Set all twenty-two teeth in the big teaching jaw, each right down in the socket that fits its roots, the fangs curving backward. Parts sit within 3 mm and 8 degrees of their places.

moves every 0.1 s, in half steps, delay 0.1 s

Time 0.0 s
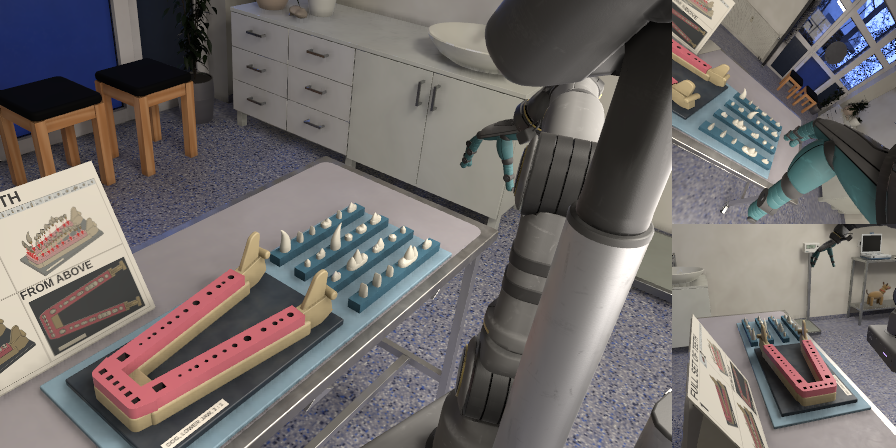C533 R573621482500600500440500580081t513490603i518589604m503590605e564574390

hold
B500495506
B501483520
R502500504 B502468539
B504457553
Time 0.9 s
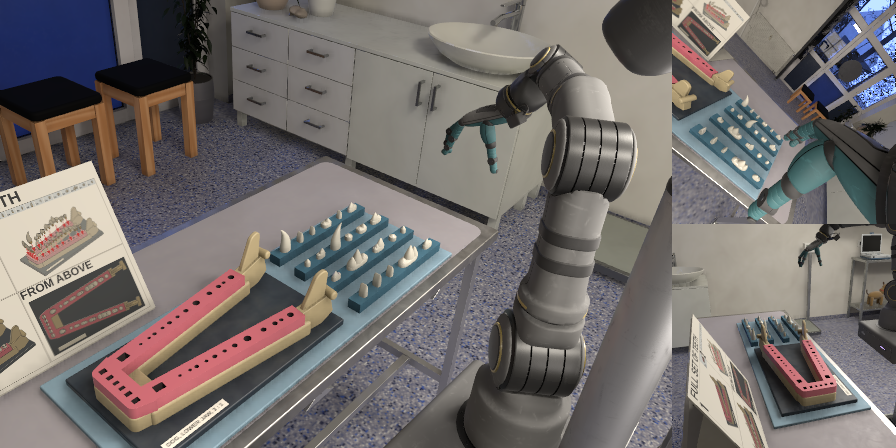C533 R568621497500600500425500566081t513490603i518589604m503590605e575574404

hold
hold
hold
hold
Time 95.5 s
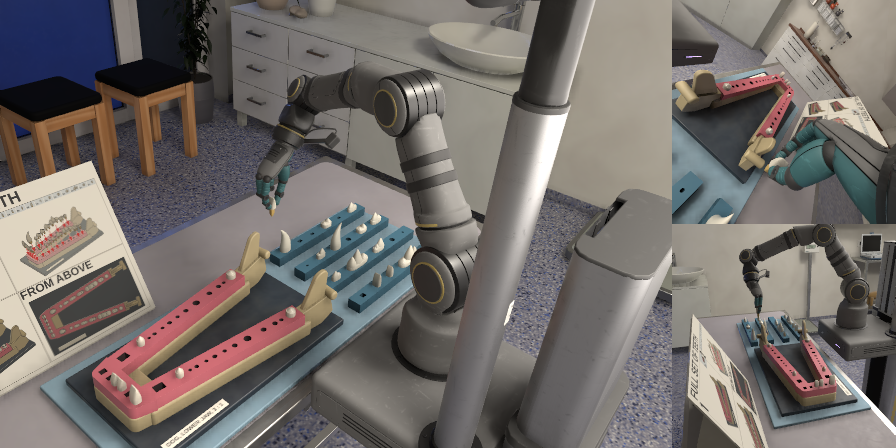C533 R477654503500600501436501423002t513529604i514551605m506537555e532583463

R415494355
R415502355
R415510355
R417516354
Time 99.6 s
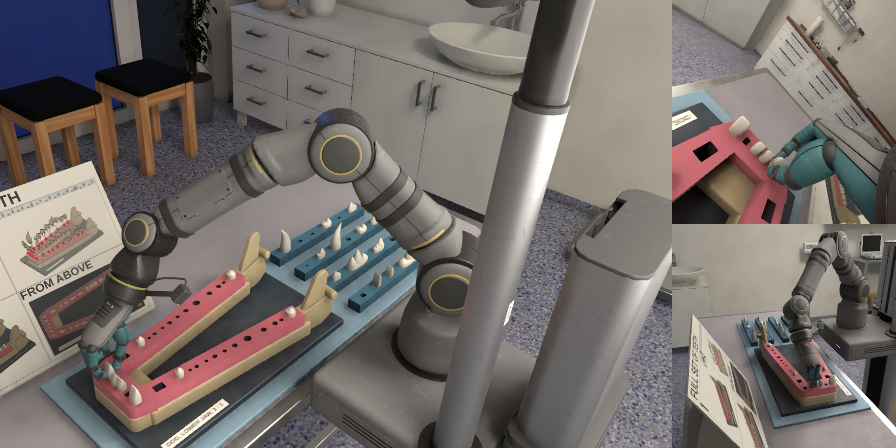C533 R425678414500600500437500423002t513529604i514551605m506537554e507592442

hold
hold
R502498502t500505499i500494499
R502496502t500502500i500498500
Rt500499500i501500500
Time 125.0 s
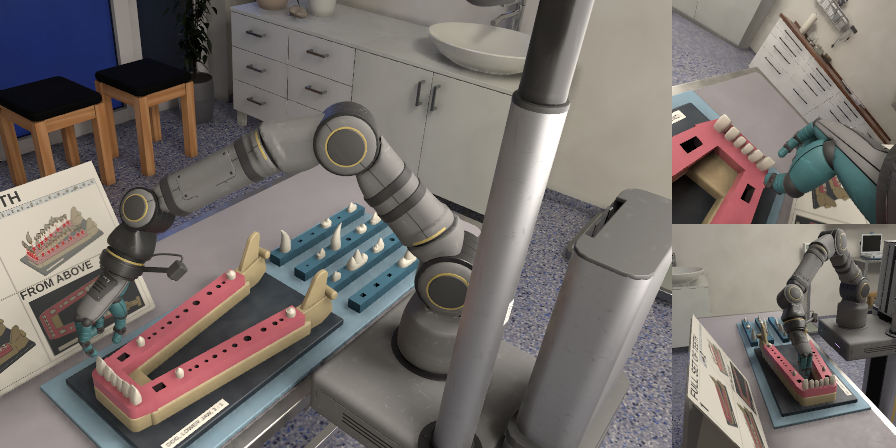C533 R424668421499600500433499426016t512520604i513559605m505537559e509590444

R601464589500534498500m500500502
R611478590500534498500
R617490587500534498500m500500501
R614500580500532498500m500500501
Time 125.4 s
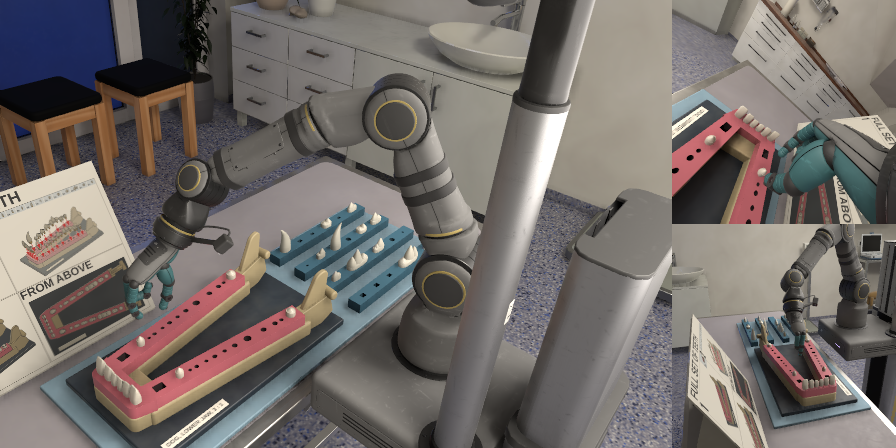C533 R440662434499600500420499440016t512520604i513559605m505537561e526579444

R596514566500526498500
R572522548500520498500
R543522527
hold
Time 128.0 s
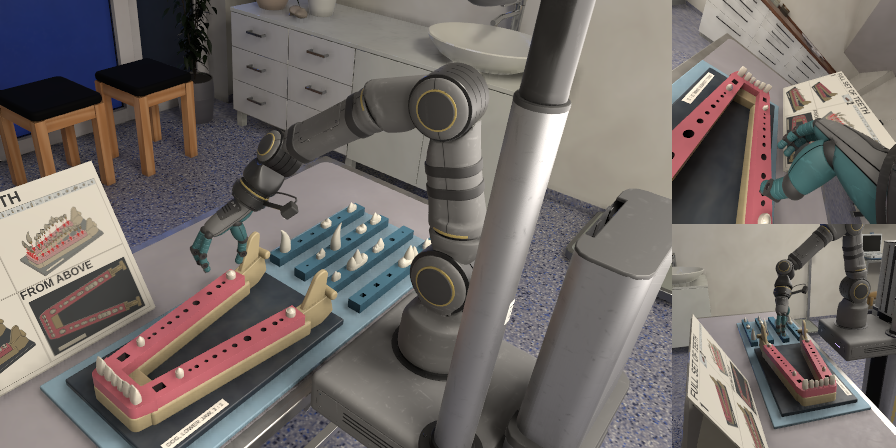C533 R462660466499600500407499463040t512513605i520567605m505566605e542574443

R558500656500526498500t501505499i500497500m500498500
R562502656502528500500t500503500i500496500m500497500
R568506653502528500500t500503500i500497500m500498500
R575508649502530500500t499500500i500498500m500499500
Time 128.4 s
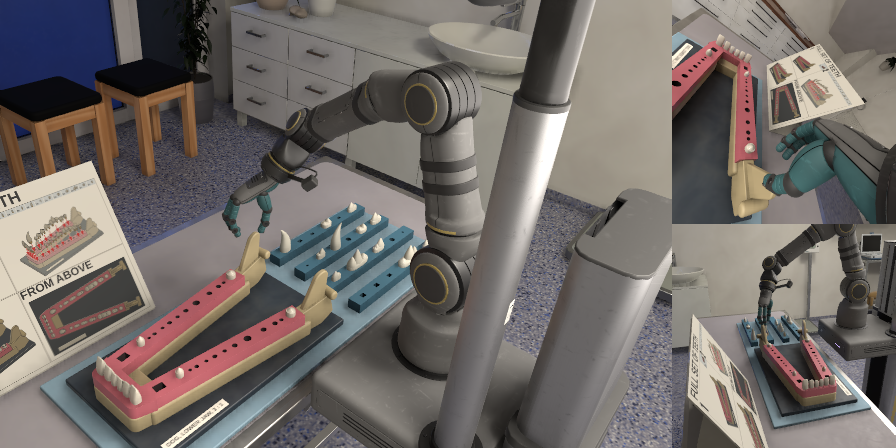C533 R471660492500600499403500477029t513519604i520562605m505561605e540576449

R582510642500532500500t500502500i500498500m500499500
R592512637500534500500t500506499i500496499m500497499e493520547
R601514629502536500500t500501500i500499500m500499500
R612516620502538500500i500499500m500499500
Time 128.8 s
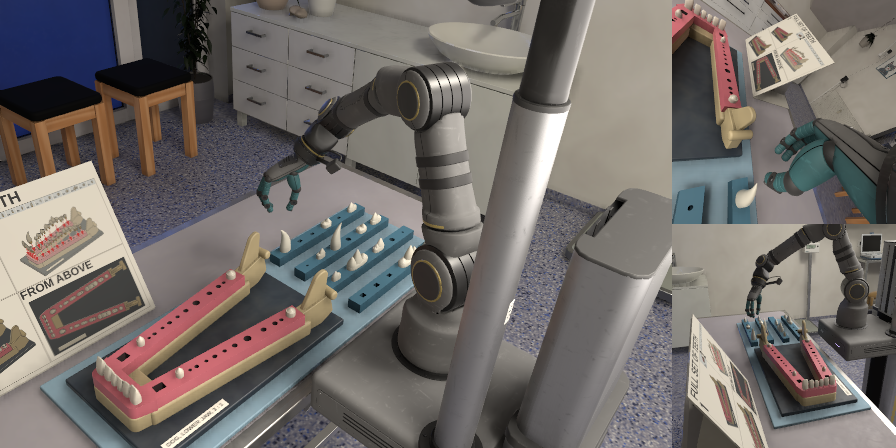C533 R484662516499600499400499495024t513522604i520558605m505558605e539578458

R623520607502540500500
R633524592500542500500
R643526570500542498500
R653528551500542498500
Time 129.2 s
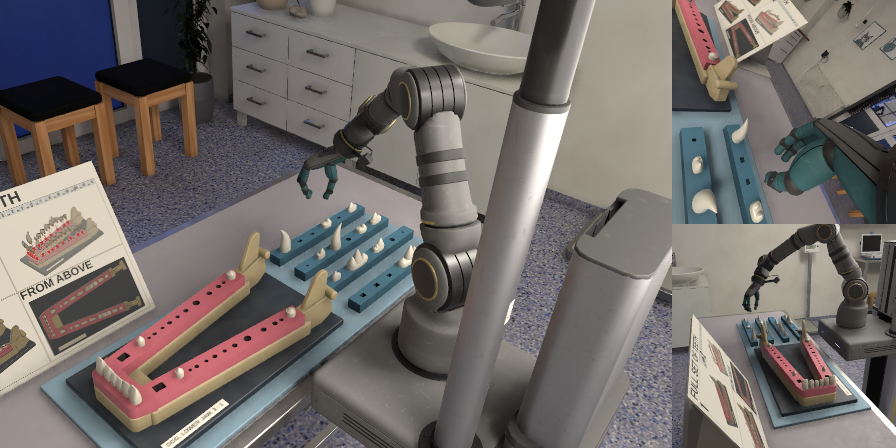C533 R504665534499600500401499517023t513522604i520557605m505558605e541581465

R658530526502542498500
R660534506502542500500
R657536486502540500500
R654538471500538500500
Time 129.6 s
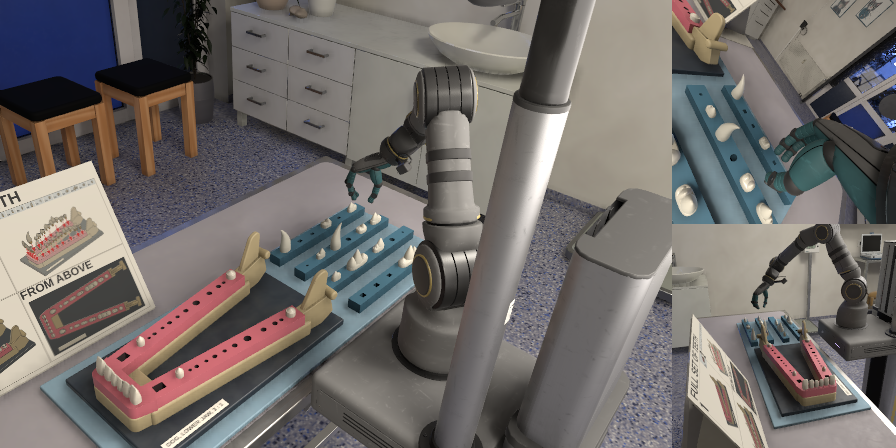C533 R529670540500600500408500540023t513522604i520557605m505557605e547582467

R646540457500534498500
R635542450500530498500
R606542456500524498500
R575540465498518500500
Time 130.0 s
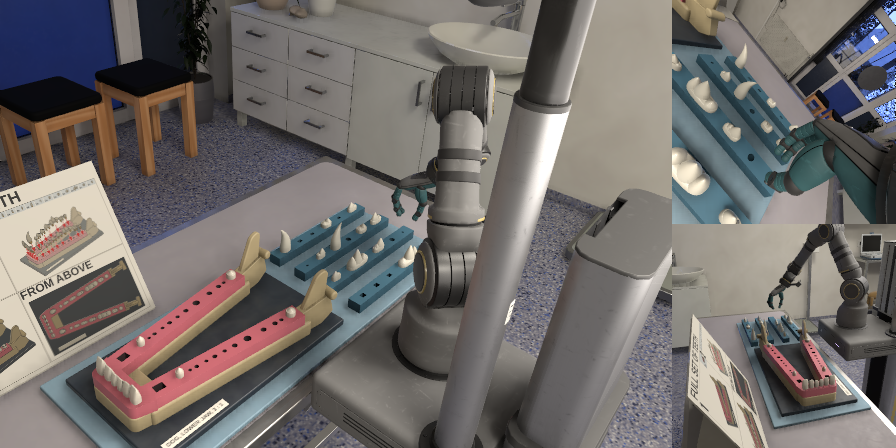C533 R554676535500600501418499558023t513522604i520557605m505557605e553581466

R540528479
R519514490
hold
hold
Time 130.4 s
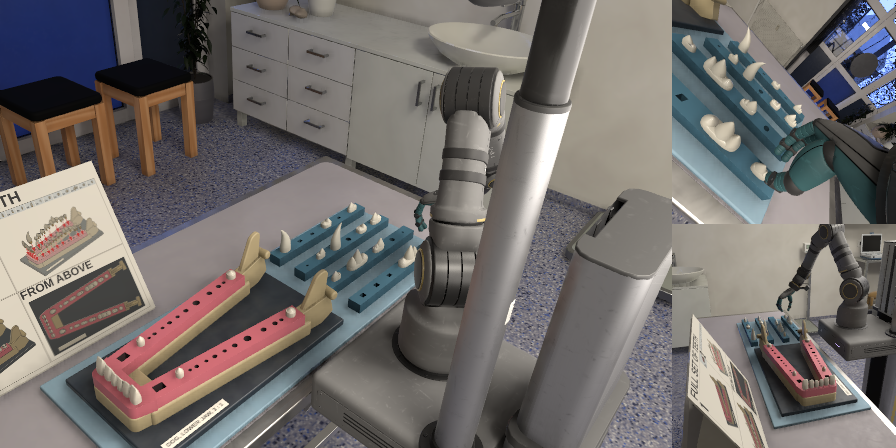C533 R564682530499600500423500564023t513522604i520557605m505557605e556581467

hold
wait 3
R498502500
hold
hold
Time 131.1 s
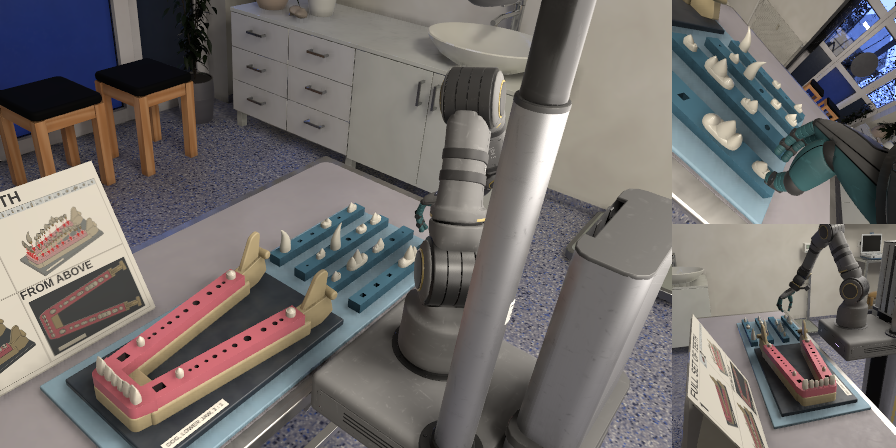C533 R564682530500600500423500564023t513522604i520557605m505557605e556581467

R498500500
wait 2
R498516500
R496532500502500498500
R496542500
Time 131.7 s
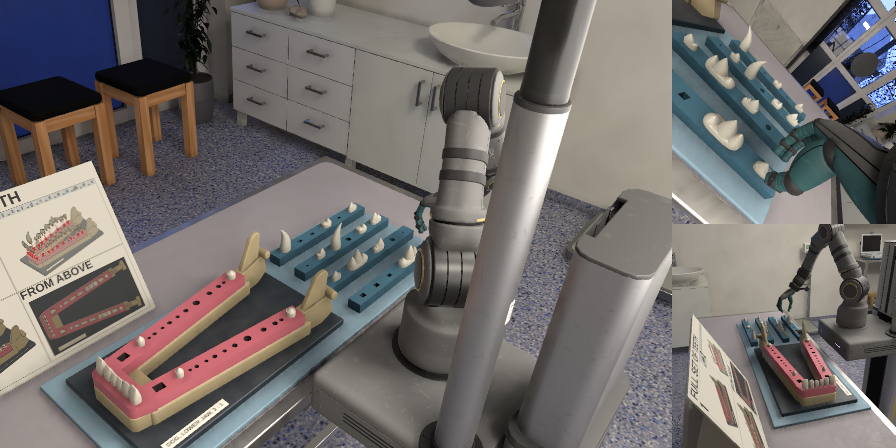C533 R564683530500600500423500564023t513522604i520557605m505557605e556582467

R498540500t500503500i500497500m500498500
R498528502t500505500i500495500m500496500
R500518502m500496500
Rt500505500i500495500m500496500
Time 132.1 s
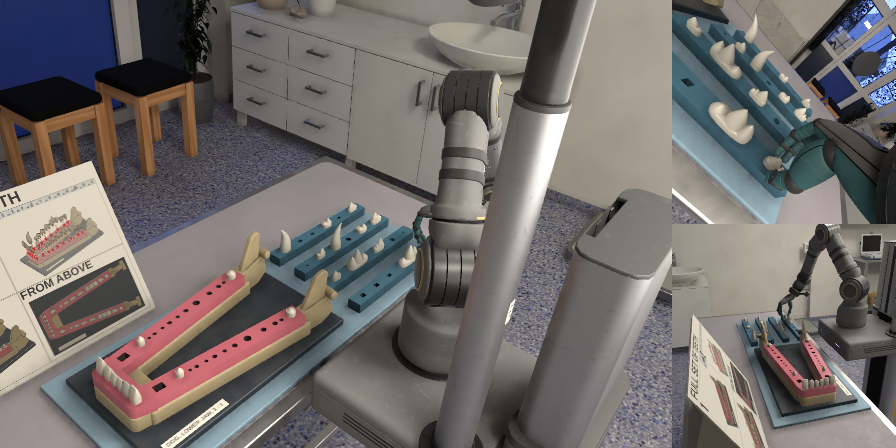C533 R564689530500600500423500564017t513525604i520554605m505555605e557584471

Rt500504500i500495500m500496500
Rt500504500i500495500m500496500
R498500500t500501500m500495500
Ri500498500m501500500
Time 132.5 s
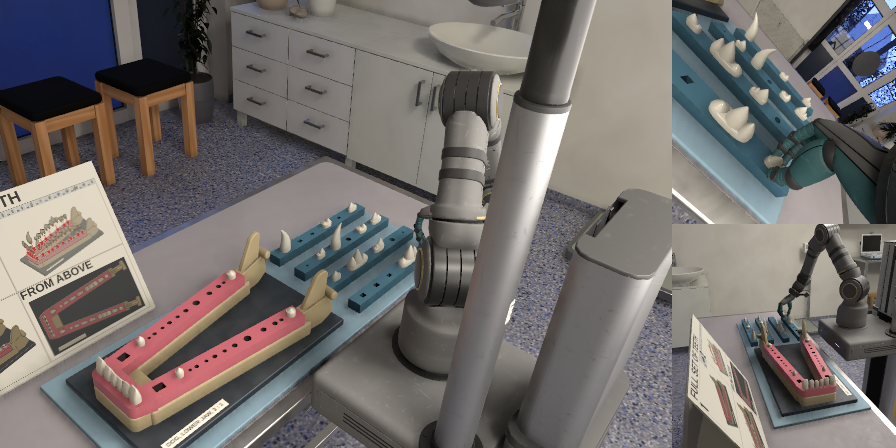C533 R564690530500600501423500564010t513528605i520550606m505551605e557585472

Rt501506498i500497499m500499499
Rt501509497i499496498m500498498
hold
Ri499495499m500497499
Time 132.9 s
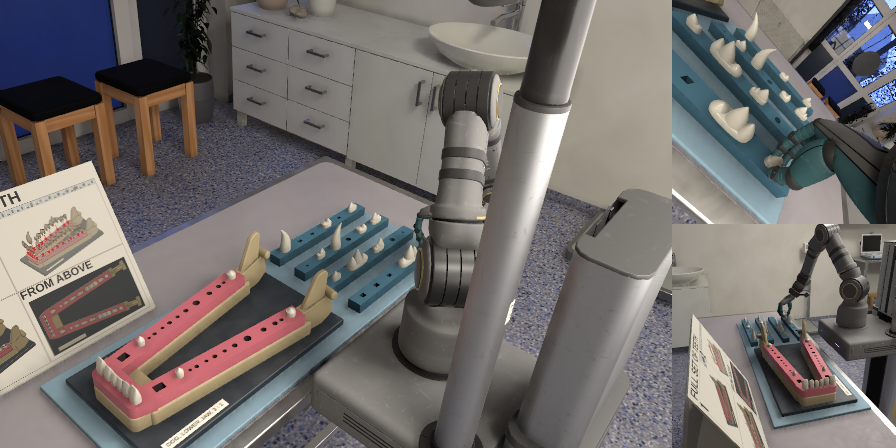C533 R564690530500600501423500564009t513529604i520549606m505551605e557584472

hold
R500488500
R500470500
R494442499500496500500
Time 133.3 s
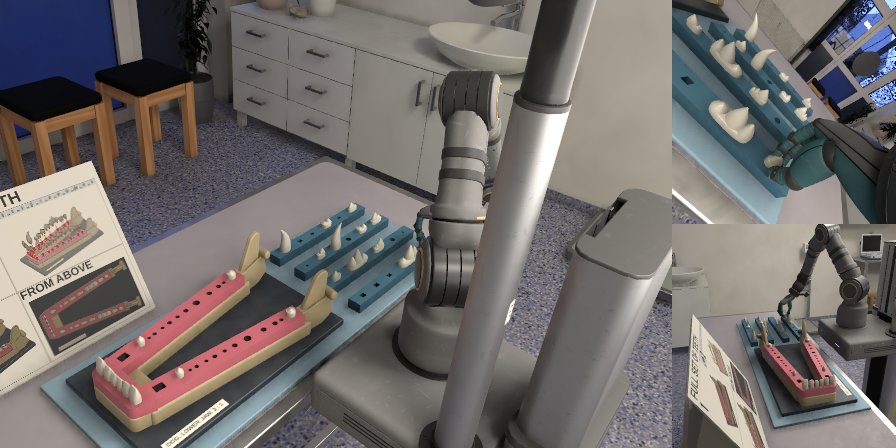C533 R564689530500600501423500564009t513529604i520549606m506551605e557584472

R481414496500488500500
R454402485500470500500
R420406471498444500500
R392426456498424500500
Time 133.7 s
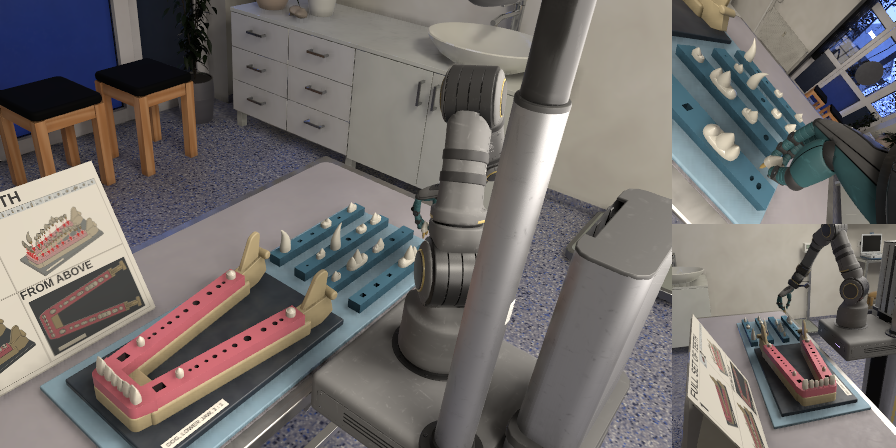C533 R559676528500600501417500556009t513529604i520549606m506551605e555580464

R377444445498412500500
R372462438498408500500
R372472432498406500500
R375480426498406500500
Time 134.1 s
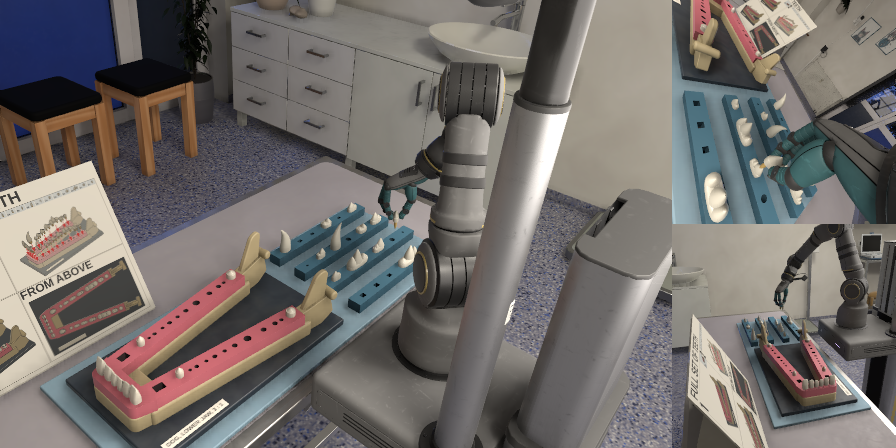C533 R540667520501600501401500511009t513529604i520549606m506551605e552576456

R376484419498406500500
R379488413498406500500
R383492407498406502500
R386494400498406502500
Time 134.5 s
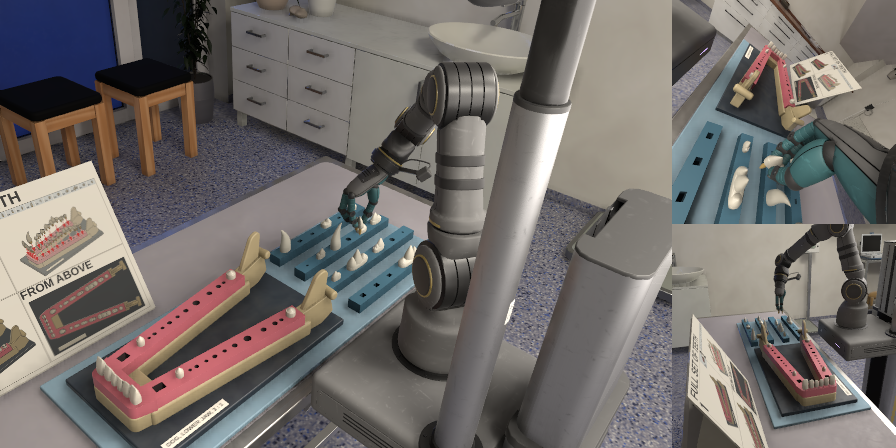C533 R520664506501600501409501459009t513529604i520549606m506551605e549576454

R389496394498406502500
R391498388498406500500
R394502381498406500500
R395504375500408500500
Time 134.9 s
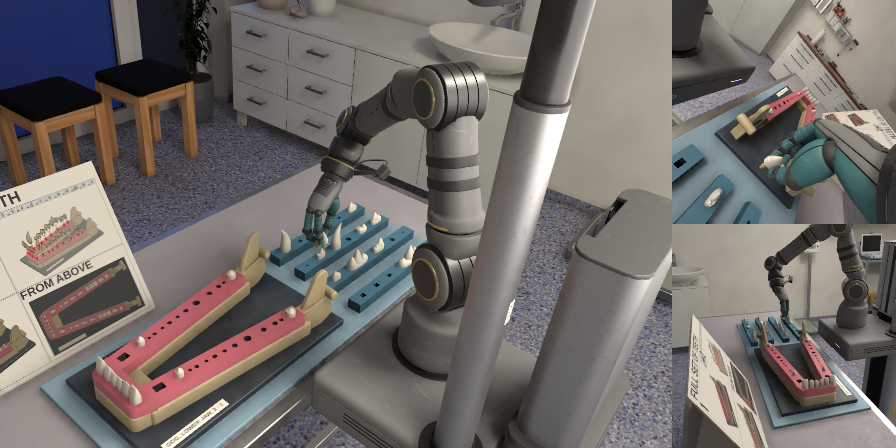C533 R501663489500600500443500418009t513529604i520549606m506551605e544576453

R399504371500408500500
R402506364500408500500
R406508360498408502500
R409512355498410502500t502507499i499495498
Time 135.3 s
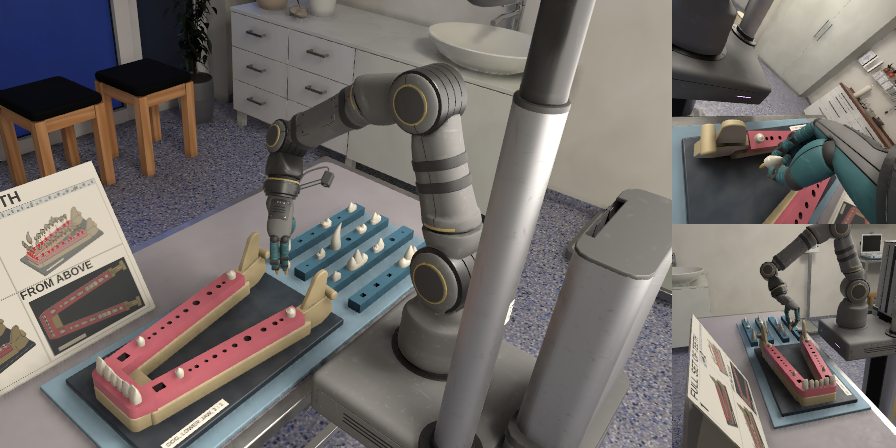C533 R484664467501600501493501400009t513529604i520549606m506551605e537577452

R413514353498412502500e420530489
R417516352498416500500
R423518354498420500500
R435522370500430500500
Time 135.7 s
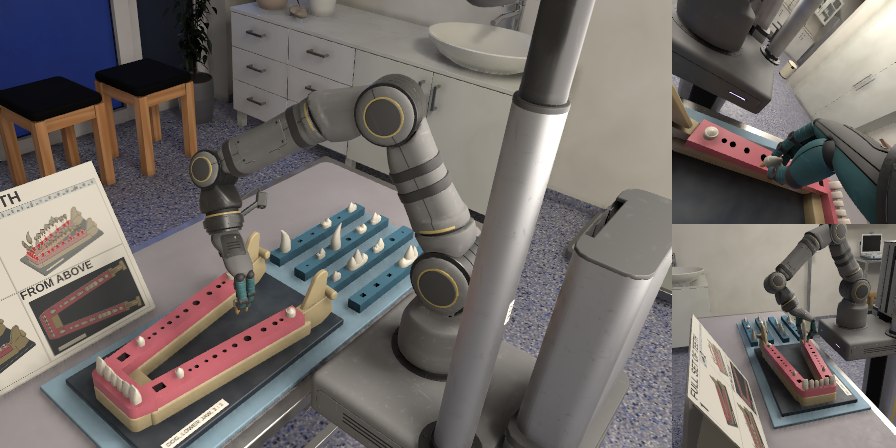C533 R469667443500600500543500410009t513528605i520549606m506550605e524582451

R452524399500446502500
R471522435500466502500
R486514467
R495504489498494502500
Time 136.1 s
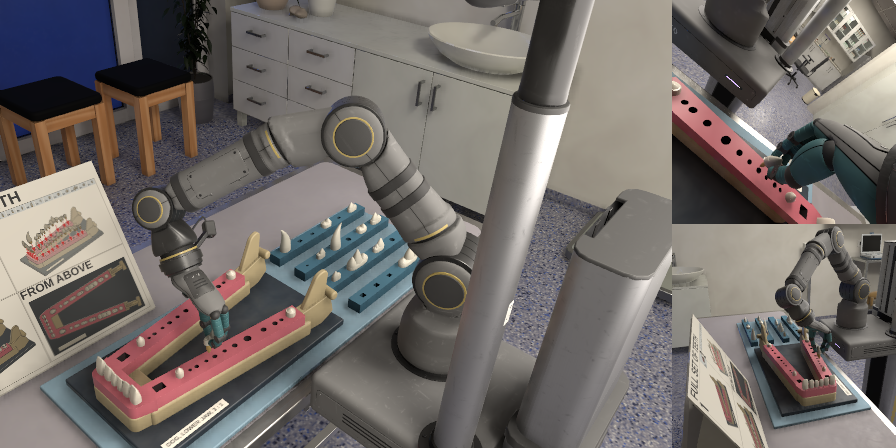C533 R461671427500600500567500426009t513528605i520549606m506550605e512589448

R500500498
hold
hold
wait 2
R502498504
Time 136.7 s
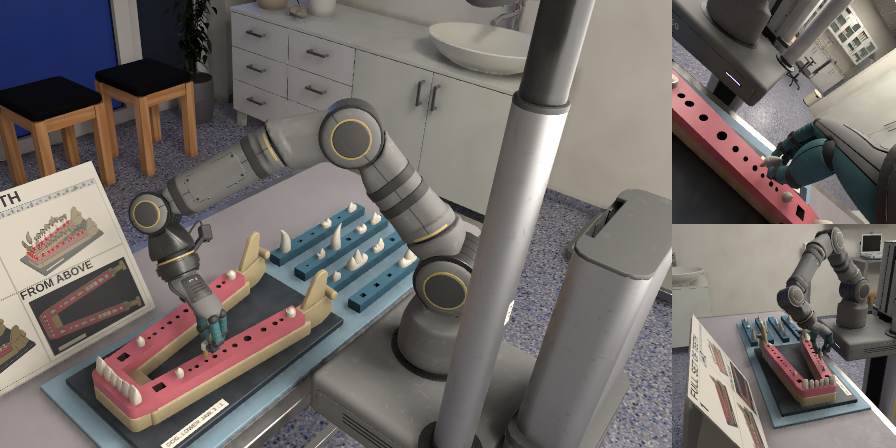C533 R461671426500600500569500427009t513528605i520549606m506550605e511590447

hold
hold
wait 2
R500502502
R500506502
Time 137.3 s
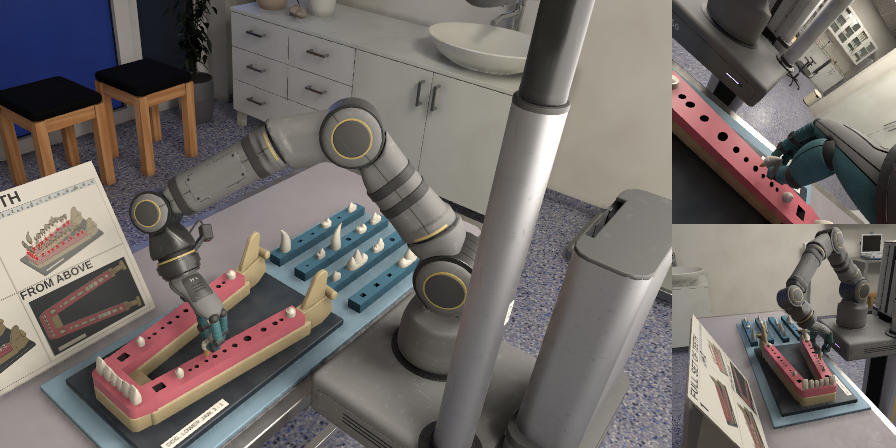C533 R461671426500600500569500427009t513528605i520549606m506550605e511590448

R500510504500500498500
R500514504
R500514502
R500514502
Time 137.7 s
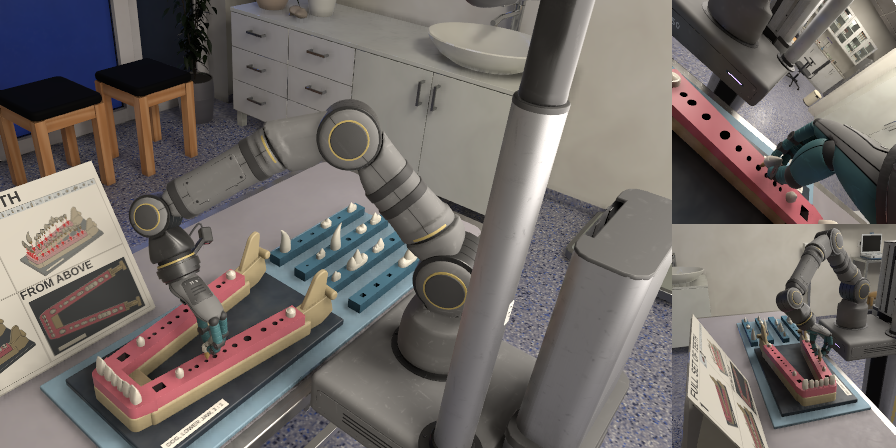C533 R461673426501600500568499427009t513528605i520549606m506550605e510590448

R500514502
R500514502
R500514502
R502514502
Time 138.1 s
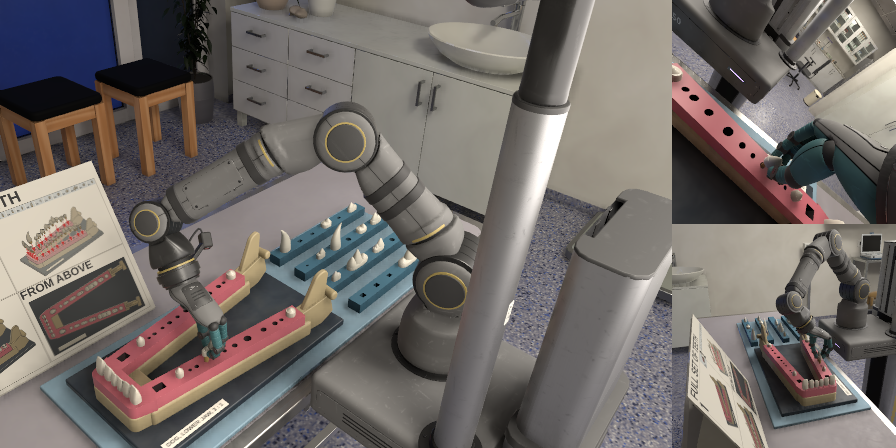C533 R461675426501600500569499427009t513528605i520549606m506550605e509591448

R502514502
R500498502
hold
hold
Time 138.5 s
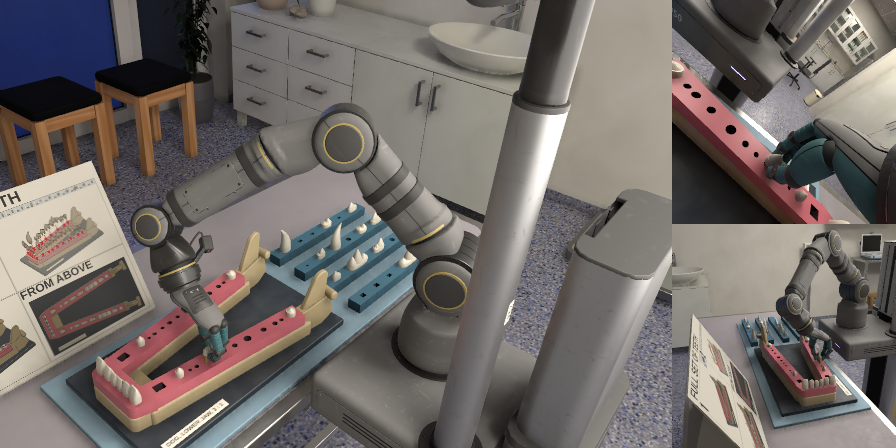C533 R461676426501600500569499427009t514528605i520549606m506550605e509592448

R500496500
hold
Rt499508497
hold
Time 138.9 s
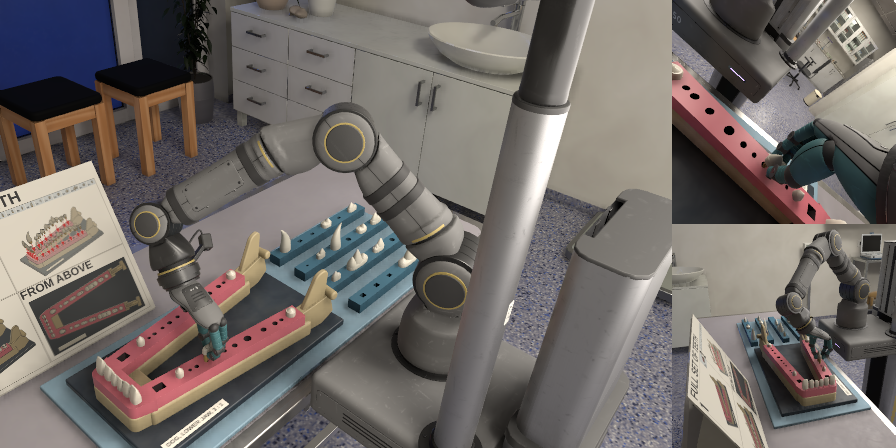C533 R461676426501600500568499427009t514528605i520549606m506550605e509592448

R500490500
R500482500
R500474500500500502500
R502474500
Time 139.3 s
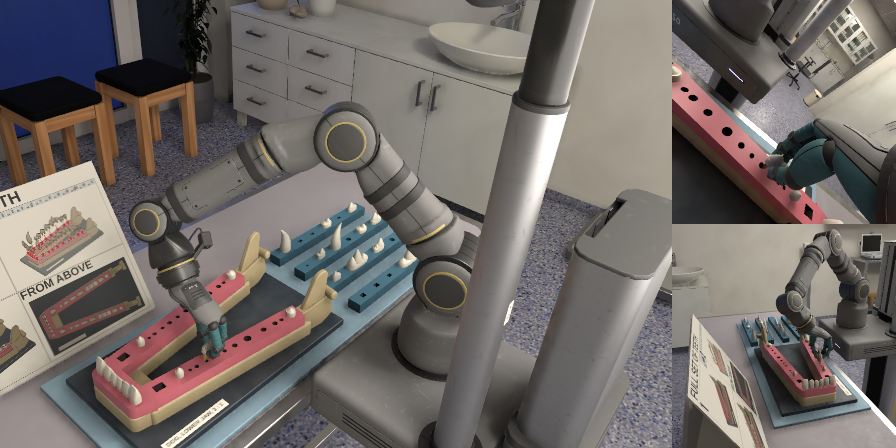C533 R461674426500600500568500427009t513528605i520549606m506551605e509591448

R502480502
hold
hold
hold
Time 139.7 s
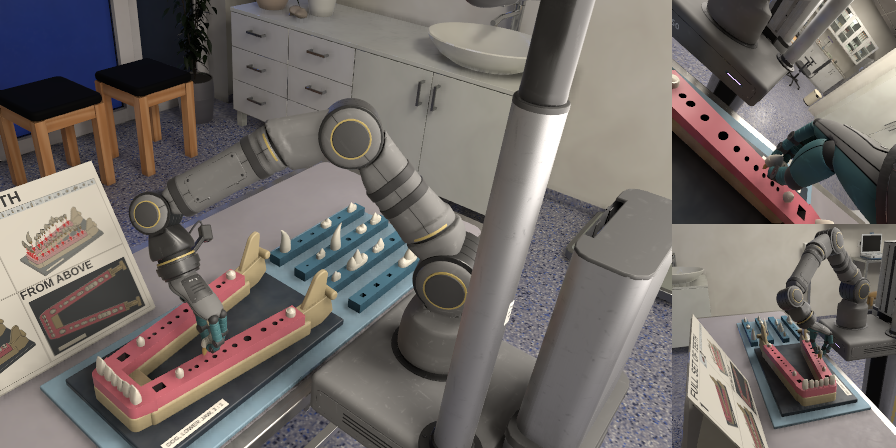C533 R461671426500600500569500427009t513528604i520549606m506551605e511590448

hold
R502502504
R505506506
R505510508
R503512508
R503512506
